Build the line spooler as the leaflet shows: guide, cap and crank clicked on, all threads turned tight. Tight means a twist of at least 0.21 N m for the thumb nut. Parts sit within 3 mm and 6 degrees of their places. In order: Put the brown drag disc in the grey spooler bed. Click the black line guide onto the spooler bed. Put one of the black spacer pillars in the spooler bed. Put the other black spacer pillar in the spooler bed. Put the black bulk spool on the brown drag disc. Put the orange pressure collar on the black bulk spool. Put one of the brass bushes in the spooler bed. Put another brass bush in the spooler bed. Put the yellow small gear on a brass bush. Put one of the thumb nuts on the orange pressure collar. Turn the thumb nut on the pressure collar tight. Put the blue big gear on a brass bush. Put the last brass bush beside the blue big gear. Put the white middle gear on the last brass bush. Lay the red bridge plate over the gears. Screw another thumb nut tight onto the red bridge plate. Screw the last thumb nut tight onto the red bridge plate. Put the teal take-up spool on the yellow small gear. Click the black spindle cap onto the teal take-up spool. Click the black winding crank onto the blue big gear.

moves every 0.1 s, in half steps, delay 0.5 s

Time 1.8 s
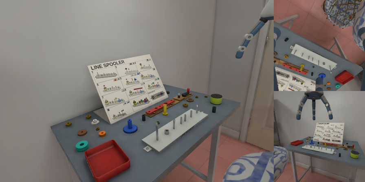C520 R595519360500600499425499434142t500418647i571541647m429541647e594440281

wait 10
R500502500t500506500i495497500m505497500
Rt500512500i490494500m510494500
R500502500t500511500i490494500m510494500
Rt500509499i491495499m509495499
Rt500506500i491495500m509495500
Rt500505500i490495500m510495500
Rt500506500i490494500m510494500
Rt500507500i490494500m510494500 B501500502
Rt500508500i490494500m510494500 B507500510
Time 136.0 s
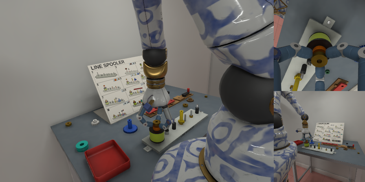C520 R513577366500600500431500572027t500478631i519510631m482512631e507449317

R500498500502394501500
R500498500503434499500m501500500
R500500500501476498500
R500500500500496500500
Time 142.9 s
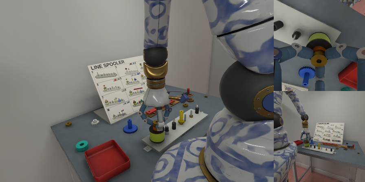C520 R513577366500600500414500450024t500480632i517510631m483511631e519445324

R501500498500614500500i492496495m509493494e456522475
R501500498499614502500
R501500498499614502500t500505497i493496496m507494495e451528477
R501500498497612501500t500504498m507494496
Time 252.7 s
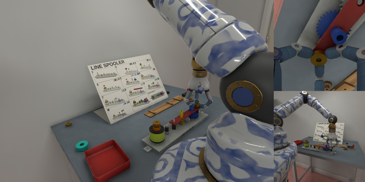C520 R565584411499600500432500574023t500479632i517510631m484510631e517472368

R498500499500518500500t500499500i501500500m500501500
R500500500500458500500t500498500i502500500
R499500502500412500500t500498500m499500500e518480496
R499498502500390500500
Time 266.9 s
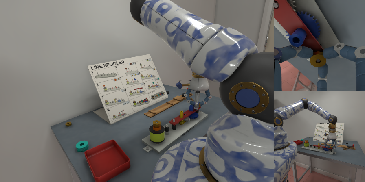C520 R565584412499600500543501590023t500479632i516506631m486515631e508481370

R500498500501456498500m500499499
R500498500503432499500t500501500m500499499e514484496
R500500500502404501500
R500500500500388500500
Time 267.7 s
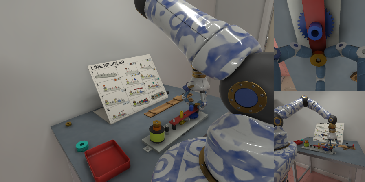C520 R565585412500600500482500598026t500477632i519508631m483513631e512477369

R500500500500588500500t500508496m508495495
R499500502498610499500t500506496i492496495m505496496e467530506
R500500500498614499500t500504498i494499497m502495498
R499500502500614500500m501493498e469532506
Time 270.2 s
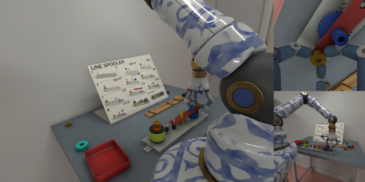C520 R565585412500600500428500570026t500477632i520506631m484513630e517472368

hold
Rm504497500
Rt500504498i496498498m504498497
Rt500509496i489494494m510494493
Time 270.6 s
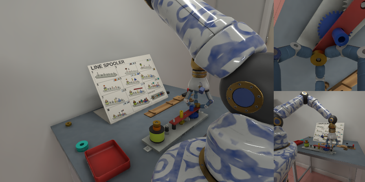C520 R565585412500600500428500570027t500478632i519509632m482511632e517472368

R500500500499502502500t500510495i488494493m511494491
R500498500499516502500t500511494i488493492m513492490
R500498500500530500500t500512493i486492490m515491488
R500498500500536500500t500513492i484491489m515490488
R498498499500538500500t500515491i482491487m516488486e486512501
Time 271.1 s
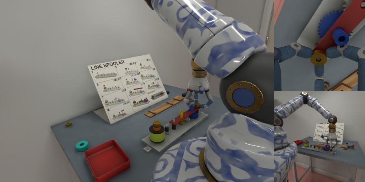C520 R565585412500600500428500570024t500479632i518510631m484509632e517472368

R498498499500538500500t500516489i480490484m517486484
R497498501500538500500t500517488i478490482m517484482
R500498500500538500500i479491484m517483483
R500498500500538500500t500517489i479493486m515482484
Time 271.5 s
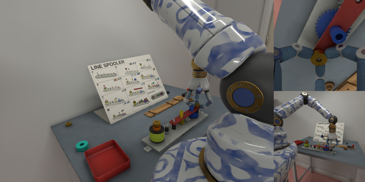C520 R565585412499600500436500577021t500480632i517509631m486510631e517473369

R498498499500538500500t500516489i479494486m514481484
R498498499500536500500t500516490i479495487m513480485e486510501
R498498499500522500500t500515490i480496487m512480485
Rm511479486
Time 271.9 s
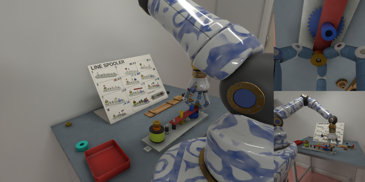C520 R565585412499600499462500593020t500480631i517506630m489513631e514475369

R500498500i481497488
R500498500500502500500i481498488m510479486
Rt500514491i481498489m510478486
Ri481499489m509478486
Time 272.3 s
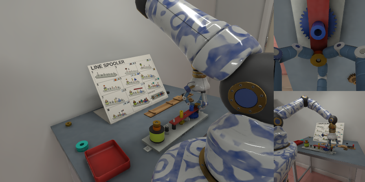C520 R565585412500600499486500599020t500480632i517505630m489513631e512477369

hold
hold
R498496499t500508495i491498495m507489493
Rt500501500i500499500m502501500
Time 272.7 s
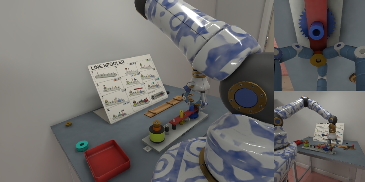C520 R565585412500600499487501599020t500480632i516506630m489513631e512478370

Rt500499500i501499500m501501500
R500492500t500499500i501500500m500500499
R498472499t500498499i501501499m499499499
R492452498t500501499i499500499m501498499
R457450492500496500500t500495499i504503500m495502500
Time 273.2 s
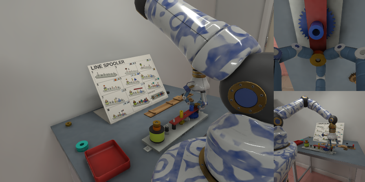C520 R565585412500600499487501599021t500479632i515508630m486511631e512478369

R420458487500492500500t500495500i506504501m491502500e453472441
R397474483500486500500i506505502m491502501e444480436
R388486483500480500500t500498501i504504502m493500501e447484436
R385494483500478500500e452488438
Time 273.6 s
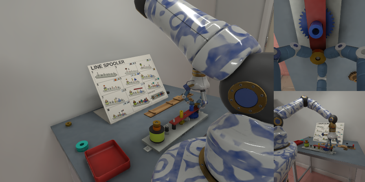C520 R565582412500600500488500599025t500477632i517508631m487514632e511476368

R385496483499478502500e457492441
R386496482497478501500
R388494483499478502500
R386494482500476500500i501500500
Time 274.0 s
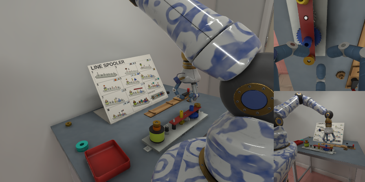C520 R551573410500600500482500598035t500472632i522511631m480515632e503470357

R388494483500476500500e469504448
R386496482499478502500e469510453
R386496482499478502500e473510457
R386496482499478502500e477510464
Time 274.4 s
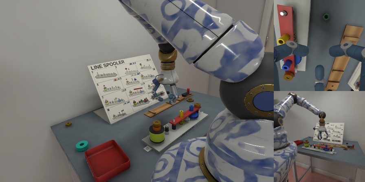C520 R527572406500600500467500594039t500471633i523514633m476514632e494468344

R388494483501478503500e478512467
R388494483501478503500
R388494483500478500500
R388494483500478500500
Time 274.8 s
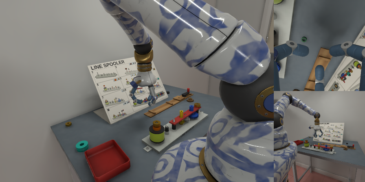C520 R503571402500600500451500587040t500471633i524514633m476514632e487469333

R385494483501476503500
R388496483501478503500e477530492
R388496483501478503500e475536495
R388500483499478502500e476542502
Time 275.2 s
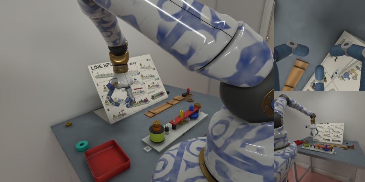C520 R479570399500600500438500578040t500471633i524514633m476514632e482472325

R396506485499478502500
R422518488501482503500
R451526493501490503500
R476520498501496503500
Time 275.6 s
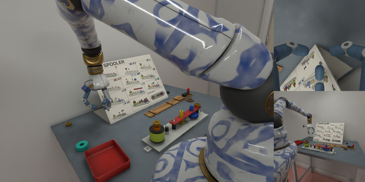C520 R455569395500600500426500567040t500471633i524514633m476514632e477477322

hold
hold
hold
hold
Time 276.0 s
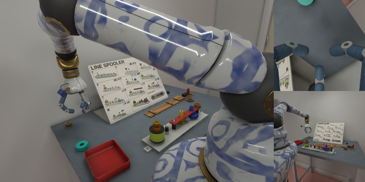C520 R434571392500600500417500555040t500472633i524514633m476514632e473486324

hold
B505498500
B512494500
B516493500
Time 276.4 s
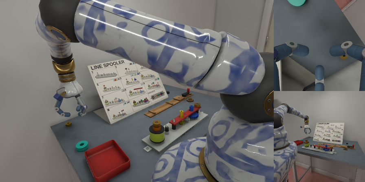C520 R431573392499600500416500554040t500472633i524514633m476514632e472488324

B512495500
hold
hold
hold
hold
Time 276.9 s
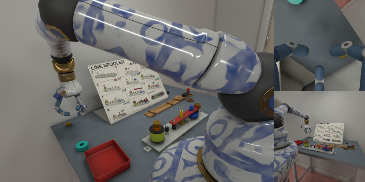C520 R429573393499600500416499554040t500472633i524514633m476514632e470488326

hold
hold
R489510507
R477520517
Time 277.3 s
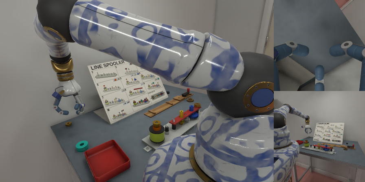C520 R427573396499600500416499554040t500472633i524514633m476514632e468488329

R458526529
R449528538
R444534542
R447538537
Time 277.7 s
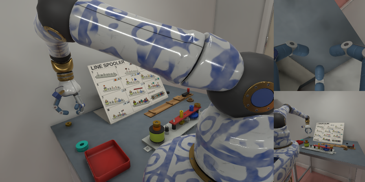C520 R427573396499600500416499554040t500472633i524514633m476514632e468488329

R463538525502498501500
R480534514
R493520505
hold
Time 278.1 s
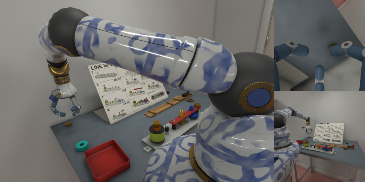C520 R421577400500600500416500554040t500472633i524514633m476514632e467498338

hold
hold
hold
hold
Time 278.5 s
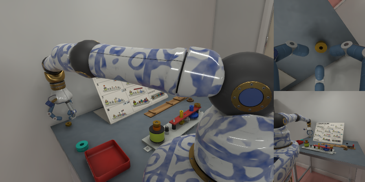C520 R411586407501600500415500553040t500472633i524514633m476514632e469513350

R499498502
hold
hold
hold
R497518501
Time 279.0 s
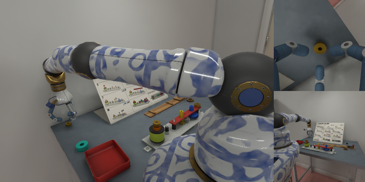C520 R411587407500600500415500553040t500472633i524514633m476514632e469513350

R496538502498502499500t500501500i499500500
R498546503t500503499i496498499m503498499
R499538502t500502500i499500500m501499500
R500522500t500502499i497499499m502498499
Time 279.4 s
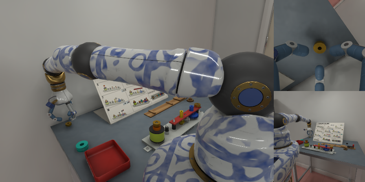C520 R411587407500600500415500553040t500472633i524514633m476514632e469513351

Rt500500501i501500500m499500500
R500500500i501500500
Rm499500501
Rt500503500i498499501m502499501
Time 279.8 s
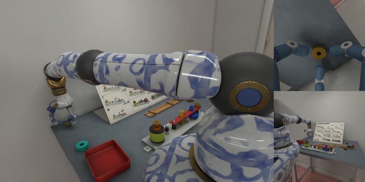C520 R411592408500600500415501553039t500472633i524514633m476514632e470519354

R500500500t500502499i498499500m501499500
R500502500t500504498i495497498m505498498
Rt500504500i496498500m504498500
Ri496498500
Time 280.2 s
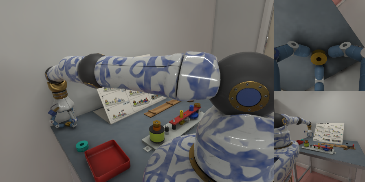C520 R411596408500600500416501554036t500474633i522513632m477513632e470521354

Rt500503501i497498501m503498501
Rt500501500i496498500m504498500
Rt500498500i500501500m502499500
Rt500501498i497499498m502498498
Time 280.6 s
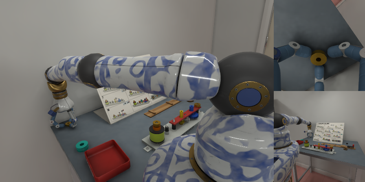C520 R410596408500600500416500554032t500476632i521512632m479512632e470521354

Rt500504497i495497496m505497496
Rt500504498
hold
Ri496498498m504498498
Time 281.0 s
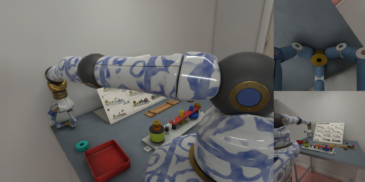C520 R410596408500600500416500554024t500479633i517510633m483510633e470521354

hold
hold
R500474500
R502446501
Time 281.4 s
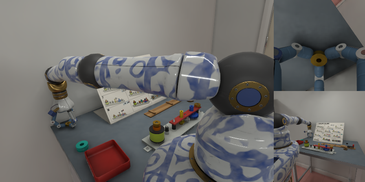C520 R410596408500600500416500554023t500480632i517509632m483509632e470521354

R505416498500498500500
R509398496500496500500
R516388495500490500500e499430474
R526386494501484498500i494497497m505498497
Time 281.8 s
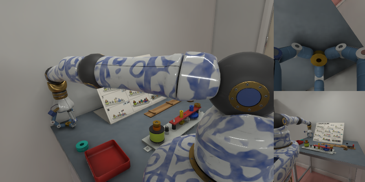C520 R410596408500600500416501554023t500480632i517509632m483509632e470521354

R541394493501480498500t500504498m506497497
R559406490500480500500i493497497
R582436484498482499500i494497497
R601464479499482497500
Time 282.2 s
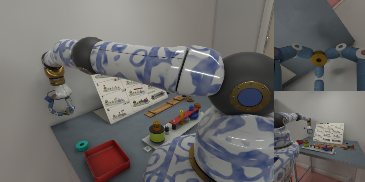C520 R411578407499600500414500552023t500480632i517509632m483509632e470510351

R611486478499480497500e526422437
R615496475499480497500e529432445
R615500475500480496500
R616500478500480496500
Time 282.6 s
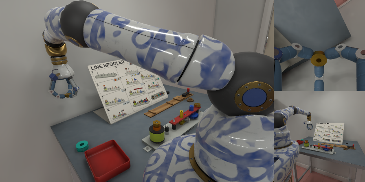C520 R421557406498600500408499539023t500480632i516510632m483509632e471492342

R616500478499480497500
R616500478499480497500e549448479
R616500478499482497500e550452480
R616500478499482497500e555454485
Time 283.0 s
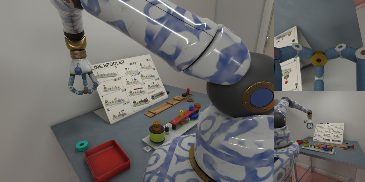C520 R444554401498600500404499527023t500480632i516510632m483509632e477474330

R617500479500480496500e560454491
R615500480502480497500e563456494
R616500478501480498500e566460496
R616500478499482497500
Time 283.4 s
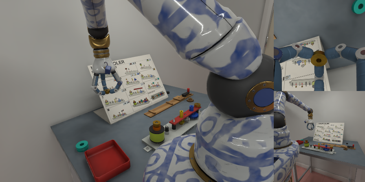C520 R465554397499600500401499514023t500480632i516510632m483509632e487461324

R617500479499482497500
R615504480499480497500
R610520480500480496500e555482508
R599540483502480497500e529494518
